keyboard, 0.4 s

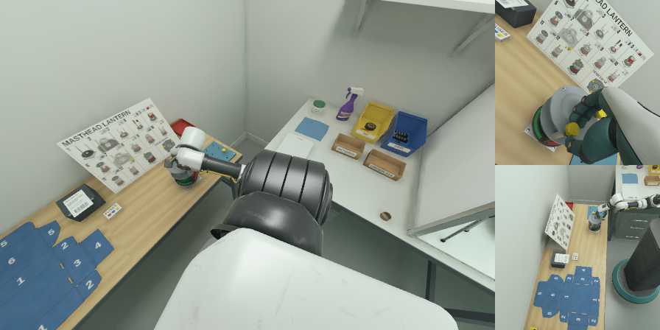R -272 581 425, 1 100 1, -84 0 54, 21, tips 15 29 124, 25 65 125, 5 64 125, -10 42 57, -22 42 52. Base. Head -69 54. Camera 1553, 0 81 59, 100 0 0

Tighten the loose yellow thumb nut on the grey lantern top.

> a1 s1 q40 z2 thumb 0 -1 0 index -1 1 0 ring 1 -2 4 little 1 -2 4
